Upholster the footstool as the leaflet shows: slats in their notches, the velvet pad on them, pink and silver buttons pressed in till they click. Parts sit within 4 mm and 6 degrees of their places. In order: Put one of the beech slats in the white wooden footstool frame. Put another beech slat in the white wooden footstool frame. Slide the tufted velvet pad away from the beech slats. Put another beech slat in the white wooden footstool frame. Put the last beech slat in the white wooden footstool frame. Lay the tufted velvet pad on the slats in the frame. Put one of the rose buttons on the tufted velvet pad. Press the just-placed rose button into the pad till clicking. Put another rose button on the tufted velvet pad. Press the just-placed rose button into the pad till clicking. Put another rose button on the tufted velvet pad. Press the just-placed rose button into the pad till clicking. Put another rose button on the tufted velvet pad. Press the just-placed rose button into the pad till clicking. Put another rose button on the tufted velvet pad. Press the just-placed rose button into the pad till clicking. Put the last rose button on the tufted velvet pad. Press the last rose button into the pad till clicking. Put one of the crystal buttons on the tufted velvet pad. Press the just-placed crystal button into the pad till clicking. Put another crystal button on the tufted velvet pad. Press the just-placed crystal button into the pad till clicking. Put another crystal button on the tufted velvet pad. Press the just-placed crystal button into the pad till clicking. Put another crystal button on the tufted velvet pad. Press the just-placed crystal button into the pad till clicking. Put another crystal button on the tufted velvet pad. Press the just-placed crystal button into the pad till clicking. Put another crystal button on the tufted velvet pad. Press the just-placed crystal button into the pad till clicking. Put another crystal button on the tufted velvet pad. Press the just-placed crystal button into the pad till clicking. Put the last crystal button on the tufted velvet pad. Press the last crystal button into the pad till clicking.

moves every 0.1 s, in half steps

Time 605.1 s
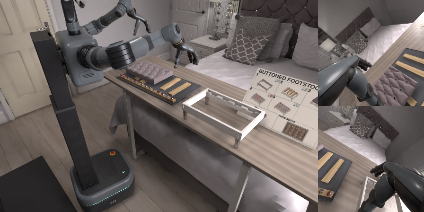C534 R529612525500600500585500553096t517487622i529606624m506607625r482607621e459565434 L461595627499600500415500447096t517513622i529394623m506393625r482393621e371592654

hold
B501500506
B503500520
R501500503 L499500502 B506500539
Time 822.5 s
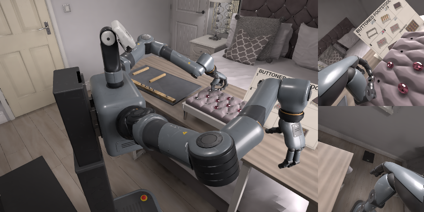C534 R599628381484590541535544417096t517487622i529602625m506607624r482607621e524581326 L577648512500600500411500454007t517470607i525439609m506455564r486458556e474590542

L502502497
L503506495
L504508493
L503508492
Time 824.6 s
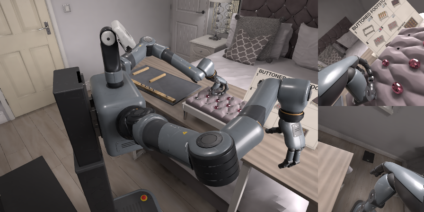C534 R599628381484590541535544417096t517487622i529602625m506607624r482607621e524581326 L578654510500600500411500454010t516472607i525436609m506455564r486458556e476593542

L500488500t500505500i500495500m500501505r500501504
L502478501t501502500m500502507r500501505
L508482505m500501508r500501505
L517490511m500500506r500501505
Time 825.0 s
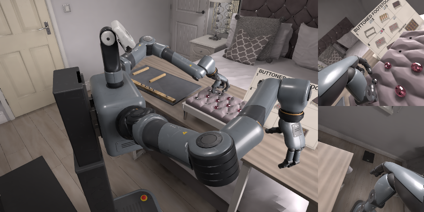C534 R598628381484590541535544417096t517487622i529602625m506607624r482607621e524581326 L580651511500600500411500454015t517475607i526432609m506457571r487459562e476592542

L522498514r500501505
L520506513502500501500m500500502
L512516508r500500502
L503522502m500500501e504504498
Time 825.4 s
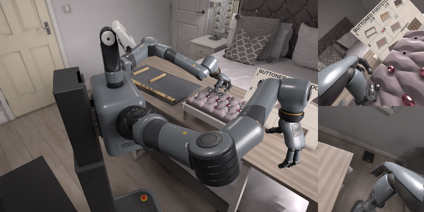C534 R598628381484590541535544417096t517487622i529602625m506607624r482607621e524581326 L583652513500600500411500454015t517475607i526431609m506457574r487460566e479593540

L499522502
hold
L503518502499500502500t500502503
hold
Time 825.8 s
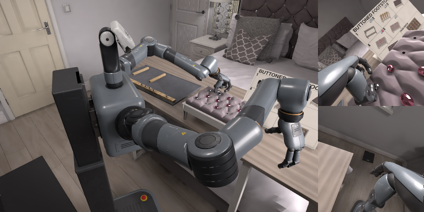C534 R598628381484590541535544417096t517487622i529602625m506607624r482607621e524581326 L583652513500600500411500454014t517475606i526431609m506456575r487460566e479592540

Lt501502503
L501516503t501502503
L501498503
L496478507t501502503
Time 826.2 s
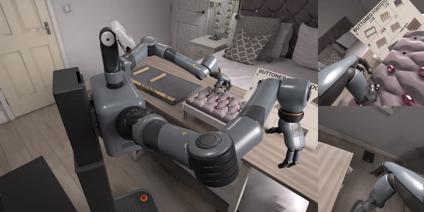C534 R599628381484590541535544417096t517487622i529602625m506607624r482607621e524581326 L583651513499600500411499454015t518476608i526431609m506456575r487460566e479592540

L473460520
L444456535t500500499
L421472549501494498500
L413490558500488500500e415484528
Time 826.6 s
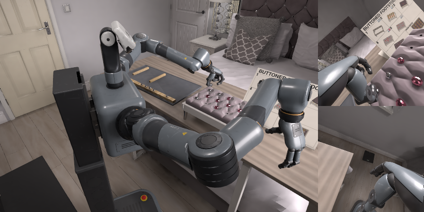C534 R598628381484590541535544417096t517487622i529602625m506607624r482607621e524581326 L570644522500600501413501451016t518476608i526431609m506456575r487460566e467589545

L410502561499482502500e414486523
L413508558499478502500t500499500e414492518
L413512558499474502500
L410516558499472502500
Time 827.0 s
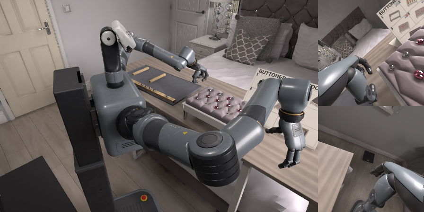C534 R599628381484590541535544417096t517487622i529602625m506607624r482607621e524581326 L551646535500600500423500437015t518475608i526431609m506456575r487460566e447587550

L410518558499472502500
L412520559500470500500
L412522559499470502500
L412522559501468503500
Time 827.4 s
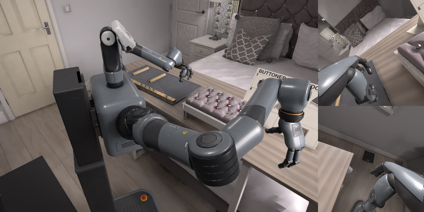C534 R599628381484590541535544417096t517487622i529602625m506607624r482607621e524581326 L531650548500600500439500421015t518475608i526431609m506456575r487460566e429587549

L413520558501468503500
L411520557500468500500
L411520557500468500500
L413520558499468502500
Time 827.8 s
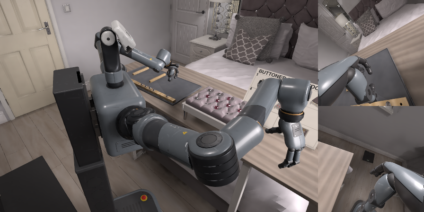C534 R599628381484590541535544417096t517487622i529602625m506607624r482607621e524581326 L511655561500600500460500408015t518475608i526431609m506456575r487460566e414586544

L413520558499470502500
L411522557502472501500e444500469
L410522554502472501500
L409520553500472500500
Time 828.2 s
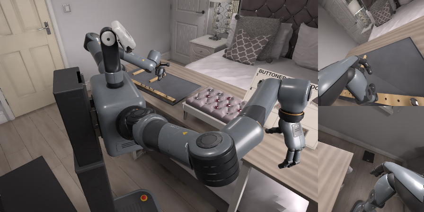C534 R599628381484590541535544417096t517487622i529602625m506607624r482607621e524581326 L494659572500600500479500402015t518475608i526431609m506456575r487460566e401585537

L407520552499474502500
L408522550501476503500
L410524551502478501500
L408524550500480500500
